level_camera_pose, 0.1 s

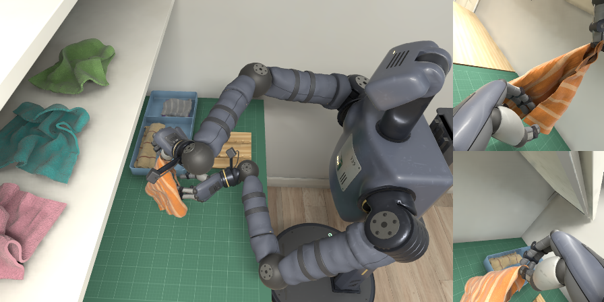R -178 707 563, -24 93 29, -54 -38 76, 0, tips 17 42 123, 23 56 125, 7 54 125, -10 43 56, -22 42 51. L -149 874 579, -89 25 39, 40 0 91, 25, tips 15 -27 125, 23 -67 126, 6 -67 126, -10 -40 66, -21 -40 59. Base. Camera 1840, 0 78 63, 100 0 0
R455677391476593529446462576000t500500500i500500500m500500500r500500500l500500500 L463719395411525539540500591025t500500500i500500500m500500500r500500500l500500500 B500500500

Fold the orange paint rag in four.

Rt500508497i499495498m500496498 L461719396413525542544500590025t500499500i500501500m500501500l500500499
